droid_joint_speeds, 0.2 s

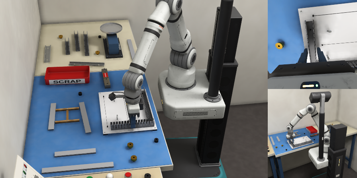R joints -53 23 114 0 43 49, 342 376 885, 0 0 -100, 7 -100 0, 34. Torso joints 431. Base. Camera 422 1656 1959, -6 -82 -57, -100 6 0

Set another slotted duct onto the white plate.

[0.02, -0.25, -0.13, 0.00, 0.38, -0.02, 0.69, 0.001, 0.000, 0.000, 0.00]
